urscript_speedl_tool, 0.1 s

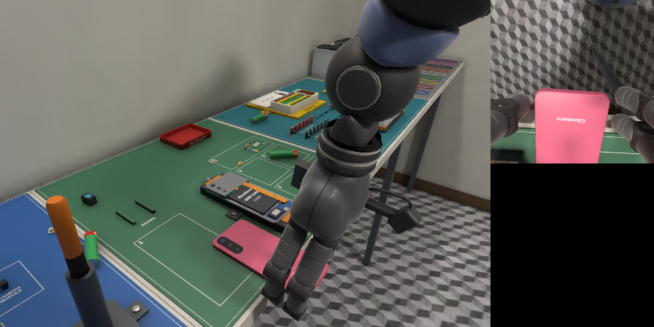R 87 332 300, -9 99 8, -61 1 -79, 84, tips 0 -54 176, 15 52 178, -15 52 178. Base. Camera 349, 0 49 87, 100 -1 0

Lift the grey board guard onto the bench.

speedl(in_tool([-0.018, -0.004, -0.084, 0.00, 0.00, 0.09]), a=5)
rq_move(118)
set_thumb([0.000, 0.018, -0.005])
set_index([0.000, -0.020, -0.005])
set_middle([0.000, -0.015, -0.003])
set_base([0.000, 0.000, 0.00])
